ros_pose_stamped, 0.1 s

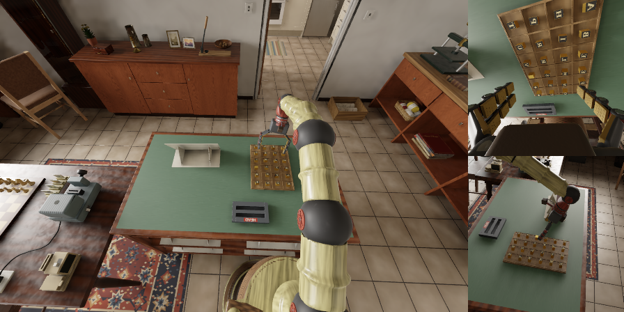R 712 148 141, -39 8 -92, 3 -99 -10, 132. Base. Camera 54 211 941, 58 14 -81, 23 -97 0
pose: {position: {x: 0.7124, y: 0.1482, z: 0.1411}, orientation: {x: -0.979, y: -0.024, z: 0.200, w: 0.045}}
gripper: {position: 0.1320}
base: {forward: 0.0000, left: 0.0000, turn_left: 0.000}

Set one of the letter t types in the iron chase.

pose: {position: {x: 0.7060, y: 0.1468, z: 0.1381}, orientation: {x: -0.980, y: -0.031, z: 0.192, w: 0.043}}
base: {forward: 0.0000, left: 0.0001, turn_left: 0.000}
